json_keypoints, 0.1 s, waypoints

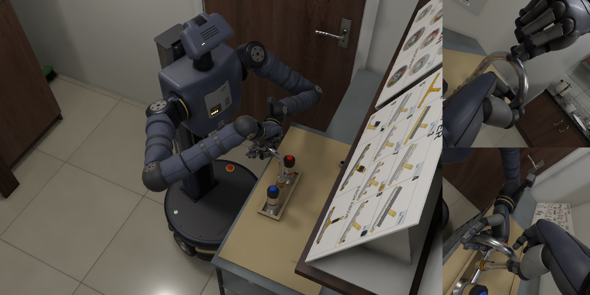R 434 -56 257, 23 8 -97, -32 95 0, 10, tips 15 29 124, 15 65 125, 7 44 74, -10 40 66, -21 39 60. L 374 -87 188, -18 -97 -17, -98 18 0, 0, tips 16 -39 123, 17 -49 124, 6 -45 63, -10 -43 56, -22 -42 51. Base. Camera 1143 -833 1556, -49 40 -77, 69 73 -7
{"right": {"points": [406.3, -65.0, 373.7, 439.1, -70.1, 257.4, 429.3, -41.3, 257.3], "thumb": [14.6, 29.1, 124.1], "index": [15.2, 65.2, 125.4], "middle": [6.7, 43.8, 74.2], "ring": [-9.7, 40.3, 65.9], "little": [-21.3, 39.0, 59.6]}, "left": {"points": [395.8, 29.4, 208.5, 364.5, -85.1, 188.2, 384.1, -88.8, 188.2], "thumb": [16.4, -38.8, 123.1], "index": [17.1, -49.4, 123.8], "middle": [6.4, -45.3, 62.6], "ring": [-10.3, -42.8, 56.1], "little": [-22.0, -41.7, 50.9]}, "base": [0.0, 0.0, 0.000]}

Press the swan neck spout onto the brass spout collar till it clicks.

{"right": {"points": [409.9, -63.9, 369.2, 440.3, -67.0, 252.4, 432.4, -43.3, 252.4], "thumb": [14.7, 33.3, 124.0], "index": [15.2, 60.2, 125.4], "middle": [6.6, 43.8, 73.9], "ring": [-9.8, 40.4, 66.1], "little": [-21.0, 39.5, 59.3]}, "left": {"points": [399.8, 29.7, 207.7, 367.9, -84.3, 185.9, 387.5, -88.1, 186.0], "thumb": [17.9, -46.8, 120.6], "index": [17.6, -44.9, 121.8], "middle": [6.4, -44.6, 63.6], "ring": [-9.8, -41.6, 56.3], "little": [-21.2, -40.8, 52.6]}, "base": [0.7, 0.0, -0.001]}
